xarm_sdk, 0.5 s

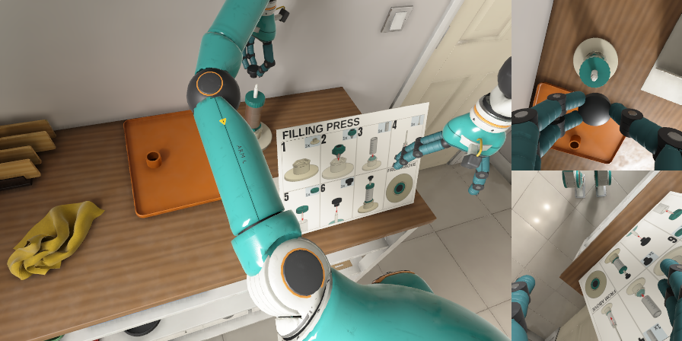R 369 42 298, 0 0 -100, 0 100 0, 126, tips 0 -75 146, 12 74 147, -12 74 147. L 516 504 277, -1 1 -100, -48 -88 0, 25, tips 0 21 145, 12 -20 146, -12 -22 146. Base. Camera -133 254 772, 57 18 -80, 42 -90 9
right.set_servo_cartesian([369.3, 42.0, 297.8, 179.9, -0.1, 180.0])
right.set_gripper_position(850)
right.move_thumb(0.0, -74.9, 145.6)
right.move_index(11.5, 73.6, 146.7)
right.move_middle(-11.5, 73.6, 146.7)
left.set_servo_cartesian([516.4, 504.4, 277.0, 180.0, 0.8, -28.5])
left.set_gripper_position(166)
left.move_thumb(0.0, 21.0, 144.5)
left.move_index(11.5, -19.6, 146.0)
left.move_middle(-11.5, -21.8, 146.3)
base.move(0.0, 0.0, 0.0)

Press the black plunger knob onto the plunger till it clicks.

right.set_servo_cartesian([368.7, 42.3, 298.3, 179.8, -0.1, 180.0])
left.set_servo_cartesian([533.4, 498.0, 279.2, 180.8, 0.5, -28.5])
left.set_gripper_position(66)
left.move_thumb(0.0, 3.0, 137.5)
left.move_index(11.5, -6.6, 142.0)
left.move_middle(-11.5, -3.8, 140.3)
base.move(-0.1, 0.0, 0.0)
